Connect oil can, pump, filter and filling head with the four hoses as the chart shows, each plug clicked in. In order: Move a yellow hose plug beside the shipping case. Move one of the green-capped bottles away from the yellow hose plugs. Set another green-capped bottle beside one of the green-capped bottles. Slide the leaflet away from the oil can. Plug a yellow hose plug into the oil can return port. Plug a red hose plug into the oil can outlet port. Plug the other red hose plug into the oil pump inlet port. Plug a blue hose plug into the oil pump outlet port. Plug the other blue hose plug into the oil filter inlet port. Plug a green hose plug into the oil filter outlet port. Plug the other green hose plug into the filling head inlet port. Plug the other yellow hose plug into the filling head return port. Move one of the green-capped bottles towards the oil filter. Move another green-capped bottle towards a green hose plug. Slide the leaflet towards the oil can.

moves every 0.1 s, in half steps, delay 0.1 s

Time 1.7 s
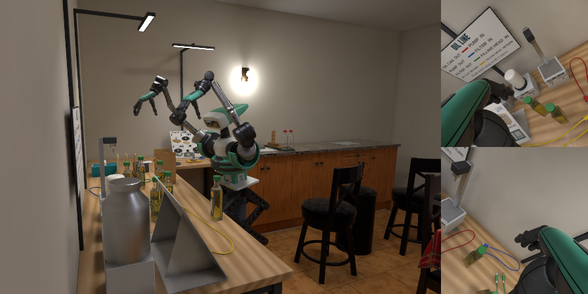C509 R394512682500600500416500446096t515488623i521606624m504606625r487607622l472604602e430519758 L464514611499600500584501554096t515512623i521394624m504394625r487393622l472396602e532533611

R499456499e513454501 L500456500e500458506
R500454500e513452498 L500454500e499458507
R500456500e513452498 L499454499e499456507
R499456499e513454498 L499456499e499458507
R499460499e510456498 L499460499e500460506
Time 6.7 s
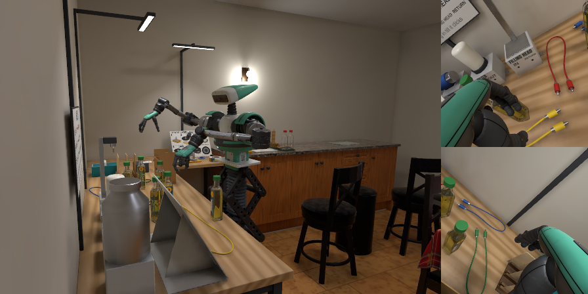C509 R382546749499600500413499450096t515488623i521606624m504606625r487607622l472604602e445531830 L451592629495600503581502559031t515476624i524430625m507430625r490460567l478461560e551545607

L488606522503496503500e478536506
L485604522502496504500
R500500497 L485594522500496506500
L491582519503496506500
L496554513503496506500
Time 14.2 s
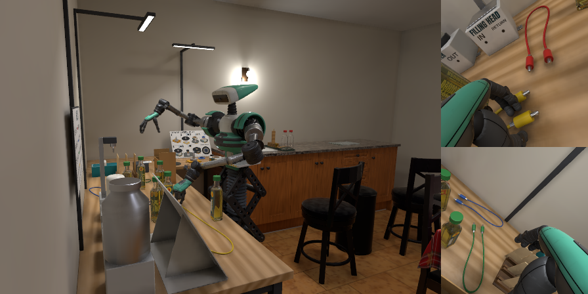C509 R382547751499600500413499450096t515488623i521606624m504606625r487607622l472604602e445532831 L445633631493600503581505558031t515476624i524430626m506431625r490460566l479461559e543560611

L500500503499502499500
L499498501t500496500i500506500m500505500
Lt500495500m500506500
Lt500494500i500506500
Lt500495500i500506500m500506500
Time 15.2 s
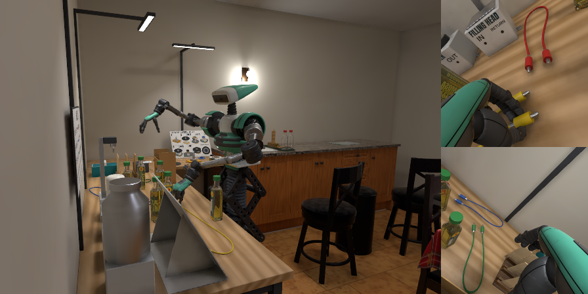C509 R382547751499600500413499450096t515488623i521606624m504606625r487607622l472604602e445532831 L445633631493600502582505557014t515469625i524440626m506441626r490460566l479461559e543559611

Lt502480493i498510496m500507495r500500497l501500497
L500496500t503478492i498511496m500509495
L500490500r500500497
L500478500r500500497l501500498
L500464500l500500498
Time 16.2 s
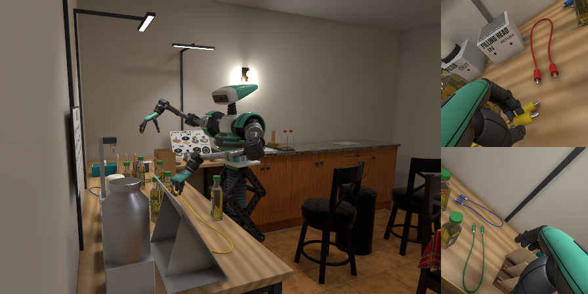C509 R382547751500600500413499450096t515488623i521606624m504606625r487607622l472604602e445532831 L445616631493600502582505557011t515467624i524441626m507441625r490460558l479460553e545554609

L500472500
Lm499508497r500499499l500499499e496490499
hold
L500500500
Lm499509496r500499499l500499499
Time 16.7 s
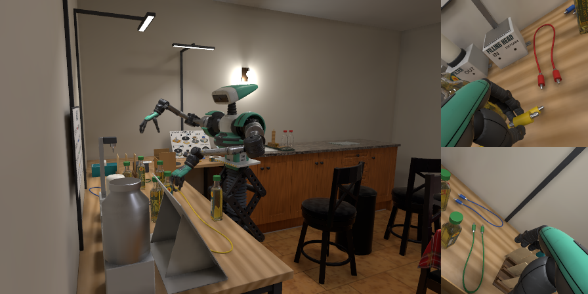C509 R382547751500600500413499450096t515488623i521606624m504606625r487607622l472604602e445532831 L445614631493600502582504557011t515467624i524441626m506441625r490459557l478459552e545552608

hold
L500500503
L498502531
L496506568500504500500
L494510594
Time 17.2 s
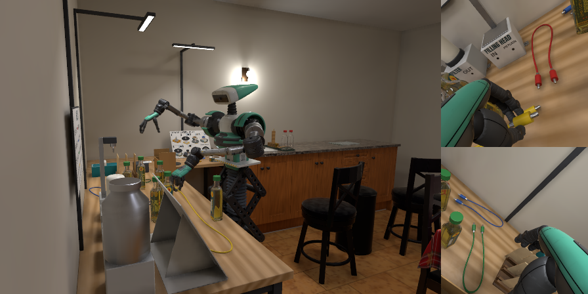C509 R382547751499600500413499450096t515488623i521606624m504606625r487607622l472604602e445532831 L445615637493600502582504557011t515467624i524441626m506442625r490458556l478458551e542553609

L493510601499504499500
L493510601499506499500e437524520
L494510599500506500500e438522521
L494508596
L494510599500504500500
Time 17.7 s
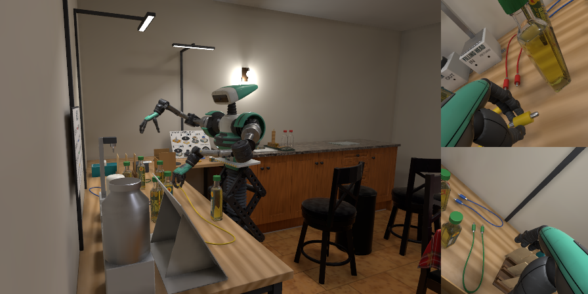C509 R382547751499600500413499450096t515488623i521606624m504606625r487607622l472604602e445532830 L443618662493600502584505553011t515467624i524441626m506442625r490458556l478458551e528560614

L494510599500506500500
L494510599500506500500e436526544
L495510598501504499500e438524548
L493508598500504500500e438524554
L494510599500506500500e441528559
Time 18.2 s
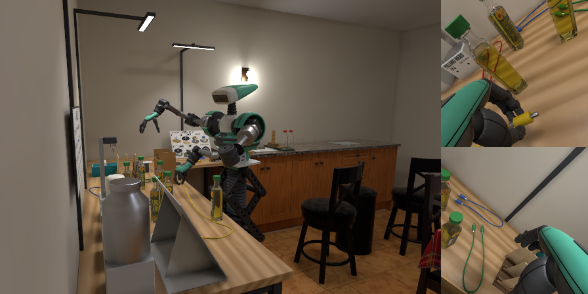C509 R382547751499600500413499450096t515488623i521606624m504606625r487607622l472604602e445532831 L442620687494600502587504550011t515467624i524441626m506442625r490458556l478458551e512567626

L493510598e444526562
L494510596500504500500e448524566
L494508596500504500500e452520571
L495514589500506500500e461520567
L496522576e470518560
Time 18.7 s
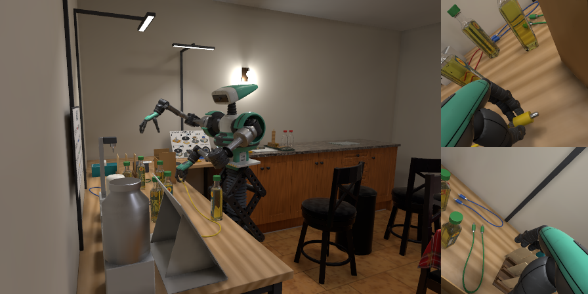C509 R382547751499600500413499450096t515488623i521606624m504606625r487607622l472604602e445532831 L440623712494600502589504546011t515467624i524441626m506442625r490458556l478458551e499573643

L499530557
L498534542501502501500
L498532526
L500530511
L500518503
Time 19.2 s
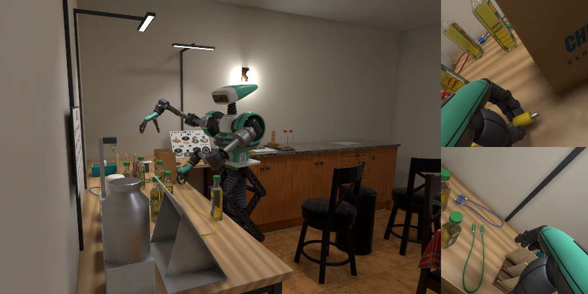C509 R382547751499600500413499450096t515488623i521606624m504606625r487607622l472604602e445532831 L439631721494600503589505545011t515467624i524441626m506442625r490458556l478458551e497577652

hold
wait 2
Lt502488497i499507498m500505498r500499500
Lt500498500i500501500m500501500r500499500
Lt500501500i500499500m500499500r500501500
Lt500501500i500498500m500498500r500501500
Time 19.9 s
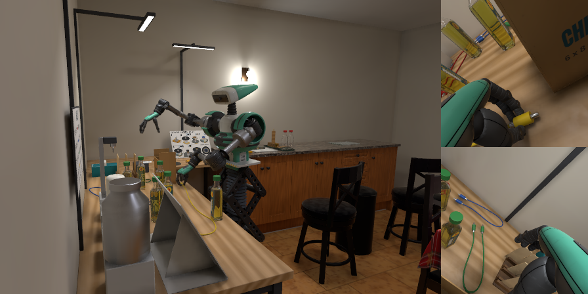C509 R382547751499600500413499450096t515488623i521606624m504606625r487607622l472604602e445532831 L440632721493600503589505545013t514468625i524440626m506441626r490457556l478458551e497578652

Lt500501499i500498499m500498499
Lt500502500i500497500m500497500
Lt501507500i500492500m500492500r500501502l500501502
Li500492500m500492500r500501503l500501503
Lr500501507l501502506
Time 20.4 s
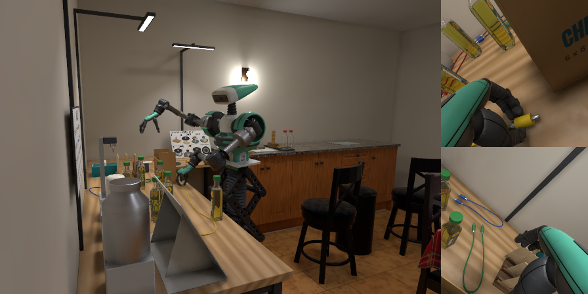C509 R382547751499600500413499450096t515488623i521606624m504606625r487607622l472604602e445532831 L440632721493600503589505545024t515473624i524434626m506435625r490459557l478459552e497578652

Lm500497500l500501504
hold
Lr500500502l500500502
L500494500r500500502
L500480500
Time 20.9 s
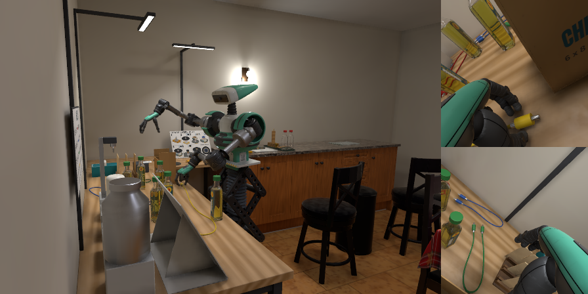C509 R382547751499600500413499450096t515488623i521606624m504606625r487607622l472604602e445532831 L440632721493600503589505545031t515476624i524430625m506430625r490460564l478460557e497578652

L500464500r500500502l500500501
L501450499e489480495
L500440500
L499432499l501501501
L500440500
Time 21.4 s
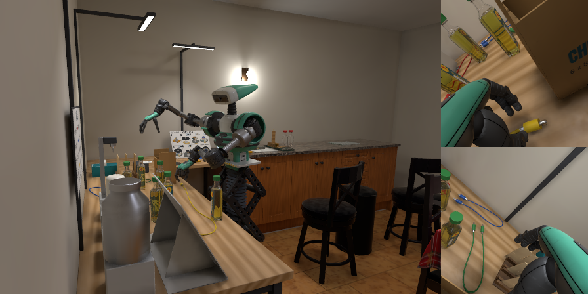C509 R382547751499600500413499450096t515488623i521606624m504606625r487607622l472604602e445532831 L439621721493600503589505545031t515476624i524430625m506430625r490460566l478460558e495574651

L500464500
hold
hold
hold
L490468488499506499500t500504500i500496500m500495500
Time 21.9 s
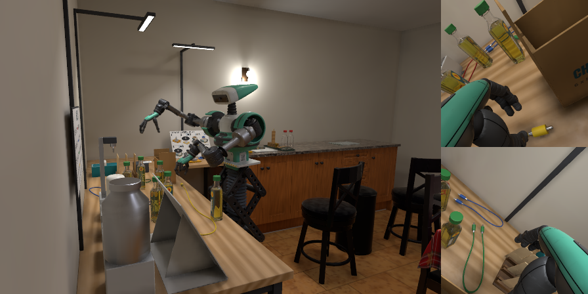C509 R382547751500600500413499450096t515488623i521606624m504606625r487607622l472604602e445532831 L439615721493600503589505545031t515476624i524430625m506430625r490460566l479461559e494573651

L478436474499512499500t500510500i500490500m500490500e492464473
L468416467500514500500t500511500i500489500m500489500e491454466
L467420465500514500500e494456469
L464420468500514500500
L462422467500512500500
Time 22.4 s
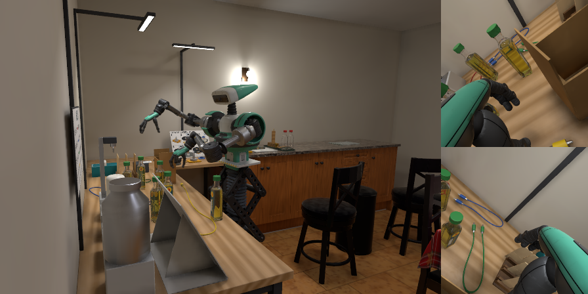C509 R382547751499600500413499450096t515488623i521606624m504606625r487607622l472604602e445532831 L432597714494600503594504535054t515487624i524419625m506419625r490460566l479461559e492563644

L462424467499512499500
L464428468497512500500
L470436471499512501500
L478448476500510500500
L488470486
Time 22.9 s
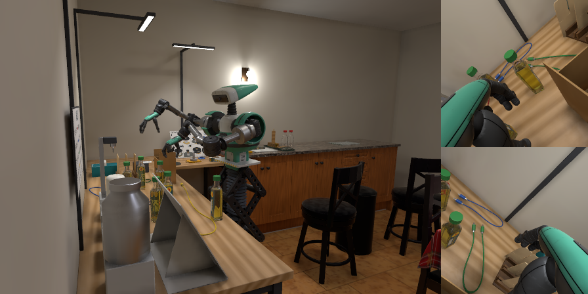C509 R382547751499600500413499450096t515488623i521606624m504606625r487607622l472604602e445532831 L424580707495600503597504525054t515488624i524419625m506419625r490460566l479461559e492555640

hold
L500500500
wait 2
B500502500
B500507498
L501498499 B501515496
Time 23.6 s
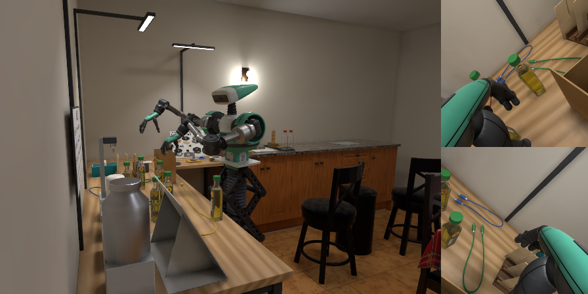C509 R382547751500600500413499450096t515488623i521606624m504606625r487607622l472604602e446532830 L423579706495600502597504524054t515488624i524419625m506419625r490460566l479461559e492554639

B502523493
B502532492
B502539490
B503546488
B504552485
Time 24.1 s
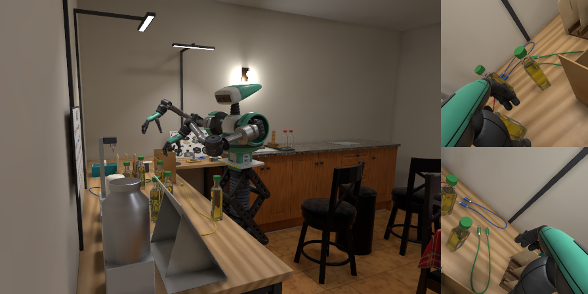C509 R390547742500600500412499453096t515488623i521606624m504606625r487607622l472604602e457532817 L430578696495600503598504522054t515488624i524419625m506419625r490460566l479461559e497554625

B504558484
B504563483
B504567482
B505570481
B505571481
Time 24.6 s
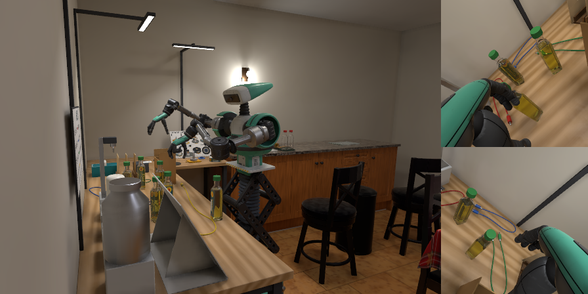C509 R405547722500600500409499458096t515488623i521606624m504606625r487607622l472604602e478532793 L442578674495600503599504516054t515488624i524419625m506419625r490460566l479461559e505554598

B505572481
B505572481
B505571481
B504568482
B504564482
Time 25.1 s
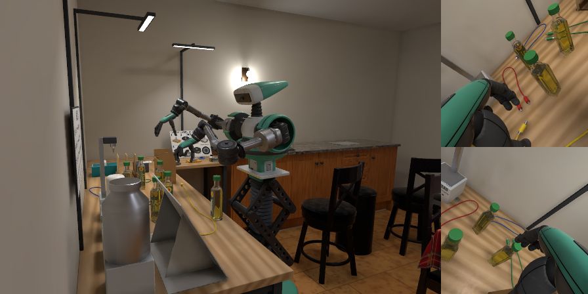C509 R422547698499600500407499464096t515488623i521606624m504606625r487607622l472604602e498532764 L455578647496600503600504509054t515488624i524419625m506419625r490460566l479461559e513554568

B504560483
B504556485
B503550487
B503543489
B502536490
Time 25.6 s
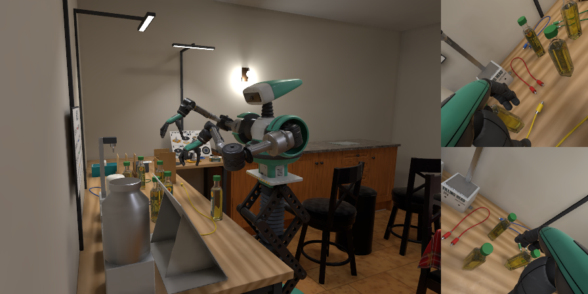C509 R433547678499600500405499470096t515488623i521606624m504606625r487607622l472604602e513532741 L464578625496600504600504504054t515488624i524419625m506419625r490460566l479461559e518554545

B502528492
B501519495
B500511498
hold
hold
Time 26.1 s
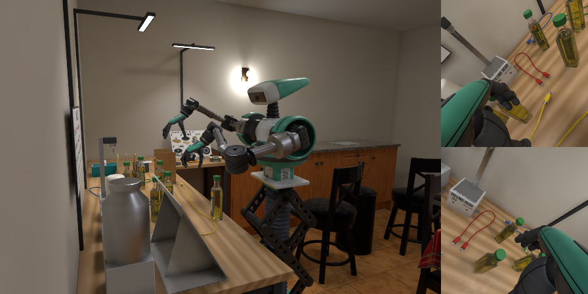C509 R438547670499600500404499471096t515488623i521606624m504606625r487607622l472604602e517532733 L468578617496600504600504502054t515488624i524419625m506419625r490460566l479461559e519554537

L500500503
hold
hold
hold
hold
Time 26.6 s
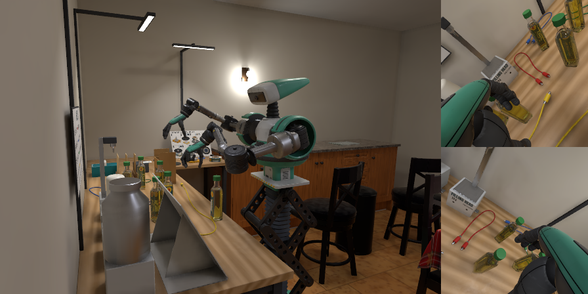C509 R438547670499600500404499471096t515488623i521606624m504606625r487607622l472604602e517532733 L468578617496600504600504502054t515488624i524419625m506419625r490460566l479461559e519554537

hold
L470490485499504499500
L440480470496508499500
L421472461496512499500
L423472462497516500500
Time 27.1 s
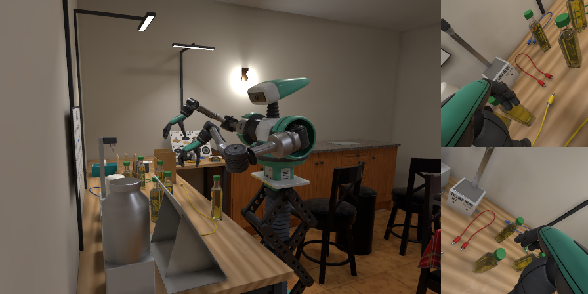C509 R438547671499600500404499471096t515488623i521606624m504606625r487607622l472604602e517532733 L460576614497600502600503498054t515488624i524419625m506419625r490460566l479461559e519552536

L424476461497518500500
L428482462497518500500
L437490468499518499500
L448498473500514497500
L468500484500508497500e497488503
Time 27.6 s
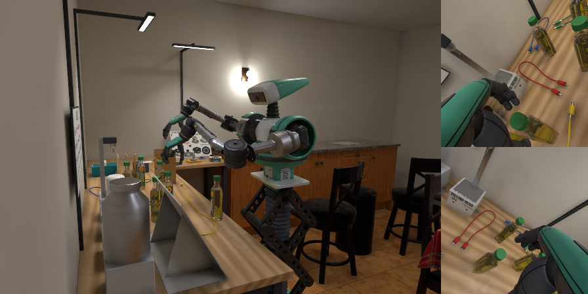C509 R438547671499600500404499471096t515488623i521606624m504606625r487607622l472604602e517532733 L442572605499600500598501482054t515488624i524419625m506419625r490460566l479461559e518548537

hold
hold
hold
hold
L498520496
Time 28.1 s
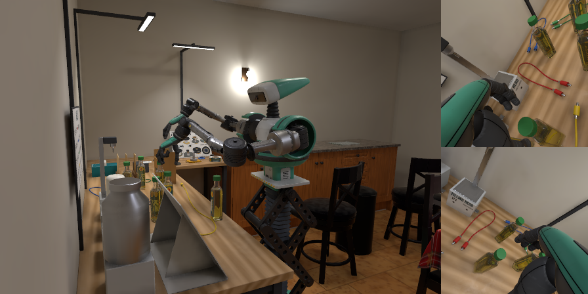C509 R438547671499600500404499471096t515488623i521606624m504606625r487607622l472604602e517532733 L440572603500600500598500480054t515488624i524419625m506419625r490460566l479461559e517547537

L497540492
L497550492
L498546493
L500542497
L500538500
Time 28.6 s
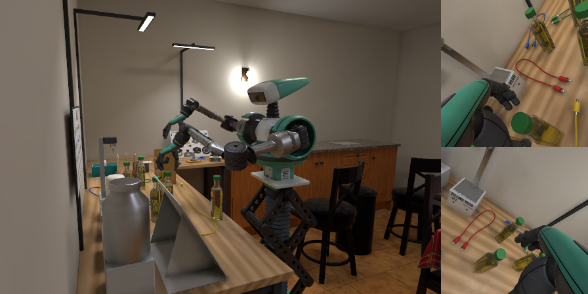C509 R438547670499600500404499471096t515488623i521606624m504606625r487607622l472604602e517532733 L439581602500600500598500480054t515488624i524419625m506419625r490460566l479461559e519553536

L500536500
L500536500
L501524499
L500508500
hold
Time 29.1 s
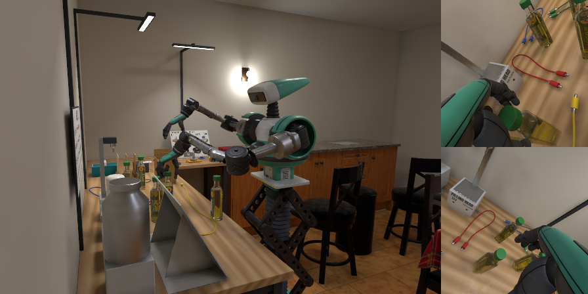C509 R438547671499600500404499471096t515488623i521606624m504606625r487607622l472604602e517532734 L439589602500600500598500481054t515488624i524419625m506419625r490460566l479461559e520556535

Lt500496500i500503500m500503500
Lt500494500i500505500m500505500
Lm500505500
Lt500495500i500505500m500505500
Lt500496500i500505500m500505500
Lt500496500i500505500m500505500
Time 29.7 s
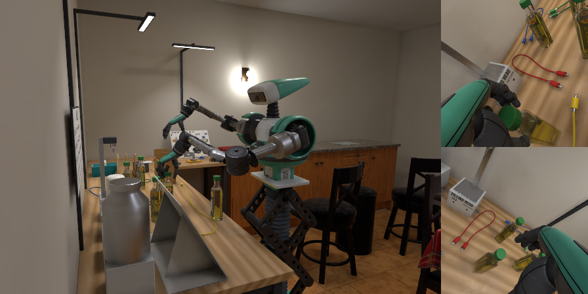C509 R438547670499600500404499471096t515488623i521606624m504606625r487607622l472604602e517532734 L439589602500600500598500480041t515481625i524426625m506425625r490460566l479461559e520556535

Lt500496500i500505500m500505500
Lt500496500i500505500m500505500
Lt500496500i500505500m500505500
Lt500495500i500505500m500505500
Lt500495500i500505500m501500500
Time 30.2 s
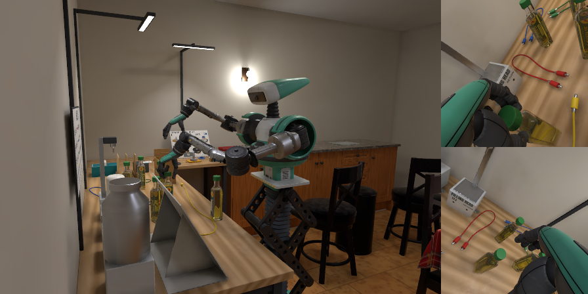C509 R438547671499600500404499471096t515488623i521606624m504606625r487607622l472604602e517532734 L439589602500600500598500480029t515476625i524432625m506432626r490460566l479461559e520556536

Lt500495500i500505500m500499500
Lt500495500i500505500
Lt500495500i500501500
Lt500496499i499503499m500503499
Lt501489497i498507498m500507498r500500497l500499498
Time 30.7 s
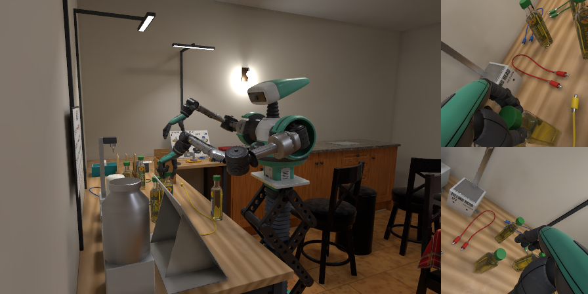C509 R438547671499600500404499471096t515488623i521606624m504606625r487607622l472604602e517532734 L439589602500600500598500480022t515470625i525436626m506431626r490460566l479461559e520556536

Lt502482493i498512496m500510496
Lt502482493l501500497
Lt501482494i498512497m500510497r500500497l501500498
Li498511497l501500498
Lr500500497l500500498
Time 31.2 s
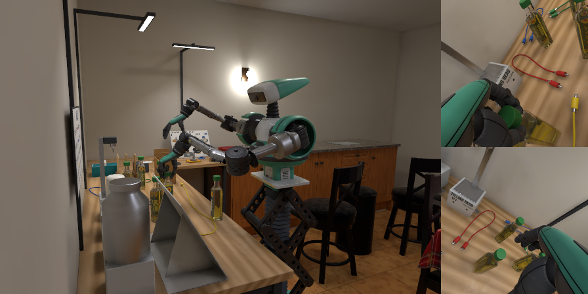C509 R438547671500600500404500471096t515488623i521606624m504606625r487607622l472604602e517532734 L439590602500600500598500480018t516468624i524438625m507433625r490460562l479461556e520556535

Lr500500497l500500498
hold
Lt502482494r500500497l500499498
hold
hold
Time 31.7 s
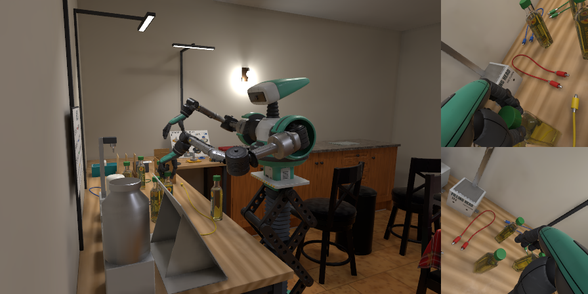C509 R438547670499600500404499471096t515488623i521606624m504606625r487607622l472604602e517532733 L439590602500600500598500480018t515469624i524438626m507434625r491460558l479460553e520556535

L501496499r499499499l500499498
hold
L503494500
L503496500r500499499
hold
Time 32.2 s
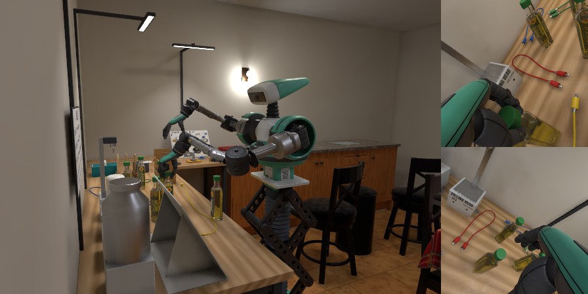C509 R437547670500600500404500471096t515488623i521606624m504606625r487607622l472604602e517532733 L439589602500600500598500480018t515468624i524438626m507434625r490459557l478459551e520556535

hold
L501478501r500498499
L507462504
L529460516t502481494i498511496m499510496
L553470528t503478492i498513495m499511495e501490490
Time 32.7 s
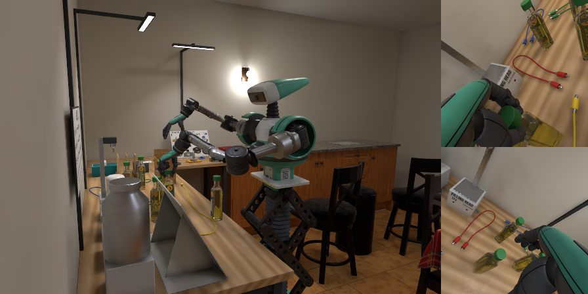C509 R437547670500600500404500471096t515488623i521606624m504606625r487607622l472604602e517532733 L440585602500600500598500481018t515468624i524438626m507434625r490457556l478459551e520554535

L572482538t503475491i498514495m499513495e504500490
L577490541t503474490e504504493
L579498542e503510500
L577498543m500513494e500506503
L578496546e497504509
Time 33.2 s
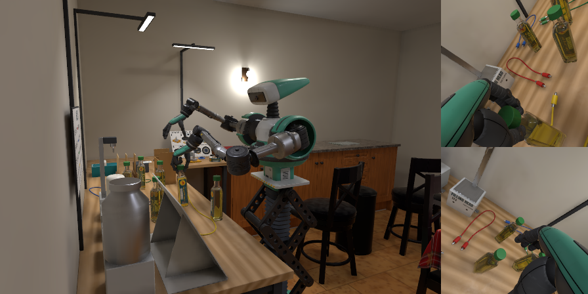C509 R438547671500600500404499471096t515488623i521606624m504606625r487607622l472604602e517532733 L458583612499600500598501481017t515468624i525439625m506434625r490457556l478459551e521556533

L576496548
L576496548
L575498546
L573500548
L566504544
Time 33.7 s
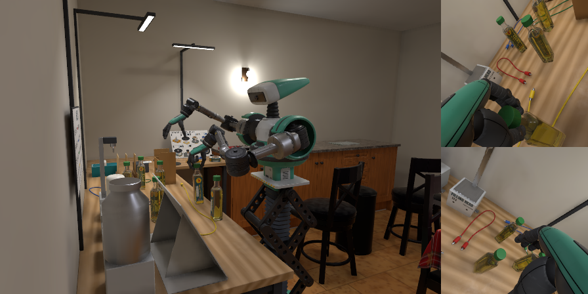C509 R438547671500600500404500471096t515488623i521606624m504606625r487607622l472604602e517532733 L477583623499600500598501481016t515468624i525439625m507434625r490457556l478459551e519558539

L545516529
L519524512
L504526501
L501520499
Le500498497
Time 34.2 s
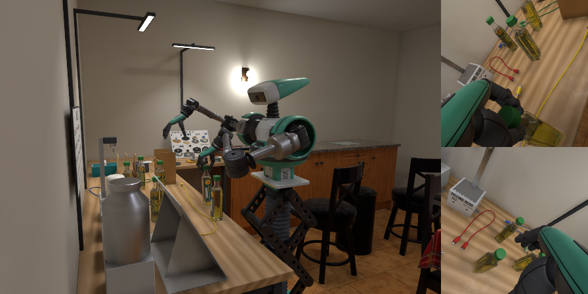C509 R438547671500600500404499471096t515488623i521606624m504606625r487607622l472604602e517532733 L485588628500600500598500481016t515468624i525439625m507434625r490457556l478459551e520561541

hold
L500496500
hold
hold
hold
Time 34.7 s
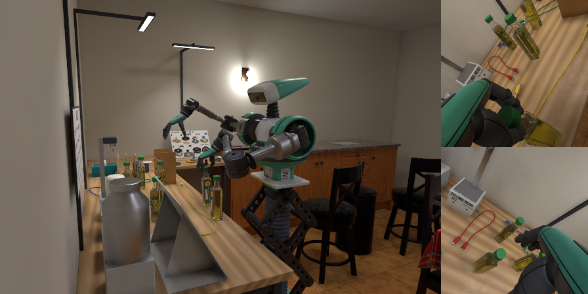C509 R438547671499600500404499471096t515488623i521606624m504606625r487607622l472604602e517532733 L485589628500600500598500480016t515468624i525439625m507434625r490457556l478459551e520560541

hold
L500498500
Lt504475490i497514495m499514494
hold
hold
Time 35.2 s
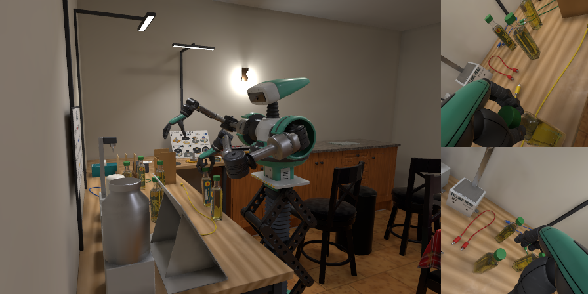C509 R438547671499600500404499471096t515488623i521606624m504606625r487607622l472604602e517532733 L484589628500600500598500481016t516468624i525439625m507434625r490457556l478459551e520560541

L500500500t501487496i498507498m499507497
Lt499500500i500501500m501500500
Lt499501500i500499500m500499500
Lt500501500i500499500m501498500
L501500499t500501500i500498500m500498500
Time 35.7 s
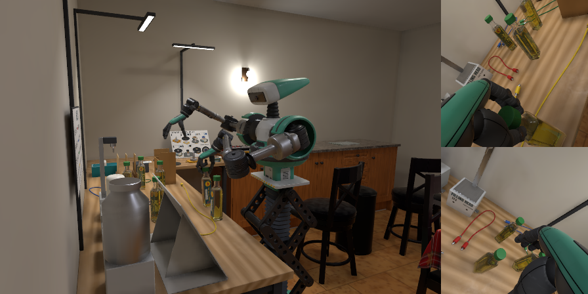C509 R438547671499600500404499471096t515488623i521606624m504606625r487607622l472604602e517532733 L484589629500600500598500480020t516470624i525438626m507433625r490457556l478459551e520560541

Lt500502500i500497500m500497500
Lt499510500i500489500m500492500r500502504l500500502
Lt499517500i499482499m500487500l500501503
Lt499519500i499486500m500490500r500502507l501502506
Lt499515499i499493500m499496500l500501504
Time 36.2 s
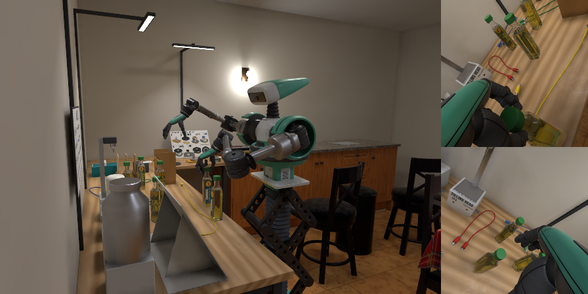C509 R438547670499600500404499471096t515488623i521606624m504606625r487607622l472604602e517532733 L485589628500600500598500481045t515482624i524424625m507422625r490459559l478459553e520560541

Lt500504500
Lt500497500i500501500r500500502l500500502
L500494500t500494501r500500502
L500484500
L500466500r500500502l500500502
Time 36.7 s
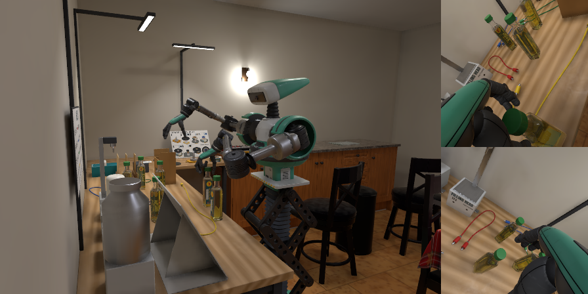C509 R438547671499600500404499471096t515488623i521606624m504606625r487607622l472604602e517532733 L484589628500600500598500481052t515487624i524420625m506420625r490459564l478460558e519560541

L500446500
L501432501e485456505
L500426500e482428499
L500440500e486434495
L503468500e493462499
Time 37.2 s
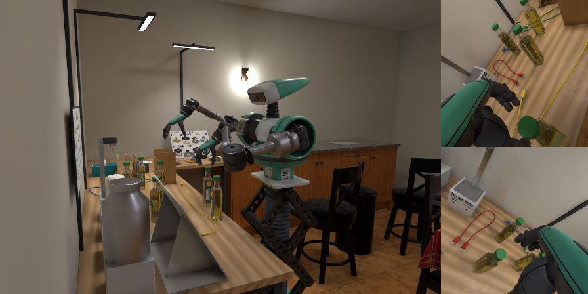C509 R438547671499600500404499471096t515488623i521606624m504606625r487607622l472604602e517532733 L484574628500600500598500481051t515486625i524421625m506420625r490459566l478460559e516548542

hold
L500498500
hold
hold
hold
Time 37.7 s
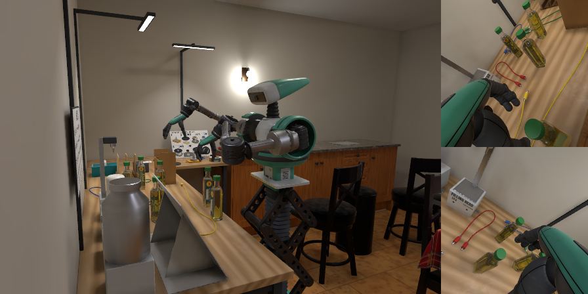C509 R438547671499600500404499471096t515488623i521606624m504606625r487607622l472604602e517532733 L484572628500600500598500481051t515486625i524421625m506420625r490459566l478460559e516547542

L470500471500498500500t500502500i500498500m500498500
L438498441500496500500
L420498421500494500500
L420498421
L420500424500496500500
